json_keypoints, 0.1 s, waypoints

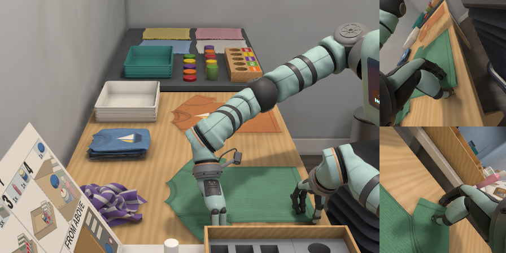R 578 113 15, 0 0 -100, 12 99 0, 33, tips 13 17 104, 18 62 105, 4 63 105. L 357 101 15, 0 0 -100, -19 98 0, 34, tips 13 -16 104, 18 -62 105, 4 -63 105. Base. Camera 856 1001 662, -22 -89 -40, -97 24 0
{"right": {"points": [578.6, 112.9, 135.3, 575.3, 86.4, 15.3, 581.4, 139.1, 15.3], "thumb": [12.7, 16.7, 104.3], "index": [17.7, 62.1, 105.1], "middle": [3.5, 62.7, 104.8]}, "left": {"points": [357.0, 101.7, 134.8, 351.3, 127.6, 14.8, 361.8, 74.9, 14.9], "thumb": [12.9, -16.4, 104.4], "index": [17.7, -62.5, 105.3], "middle": [3.6, -63.0, 105.1]}, "base": [0.0, 0.0, 0.000]}

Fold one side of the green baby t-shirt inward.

{"right": {"points": [578.5, 112.3, 132.5, 575.2, 85.7, 12.5, 581.6, 138.7, 12.5], "thumb": [12.8, 16.4, 104.3], "index": [17.6, 62.3, 105.1], "middle": [3.5, 62.0, 104.1]}, "left": {"points": [357.6, 101.6, 131.4, 351.9, 127.6, 11.3, 362.4, 74.7, 11.5], "thumb": [12.9, -16.4, 104.3], "index": [17.6, -62.1, 105.1]}, "base": [-0.1, -0.4, 0.001]}
